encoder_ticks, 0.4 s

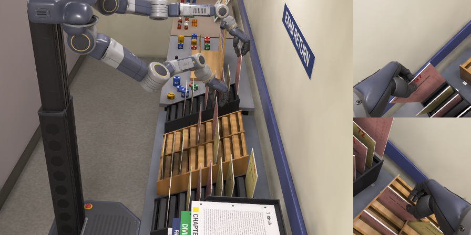R joints -9 59 -75 48 25 -58 61, 604 96 1034, 0 -1 -100, 99 13 0, 13, tips 15 32 124, 21 61 125, 4 60 124, -12 60 121, -28 61 109. L joints 36 75 -66 32 75 -53 -22, 716 383 1151, 0 0 -100, -98 18 0, 0, tips 15 -41 124, 21 -55 125, 4 -53 124, -13 -49 122, -28 -51 110. Torso joints 824. Base. Camera 471 -1627 2014, -3 85 -53, 100 5 3
1944,2724,1191,2590,2333,1392,2738,13,15,32,124,21,61,125,4,60,124,-12,60,121,-28,61,109,2459,2898,1294,2408,2901,1440,1795,0,15,-41,124,21,-55,125,4,-53,124,-13,-49,122,-28,-51,110,824,0,0,2048

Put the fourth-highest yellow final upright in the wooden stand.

2076,2740,1183,2757,2359,1306,2693,14,15,32,124,21,61,125,4,60,124,-13,62,122,-28,64,109,2451,2926,1277,2514,2849,1395,1937,0,16,-51,120,20,-48,124,4,-52,124,-13,-48,121,-28,-51,110,824,0,0,2048
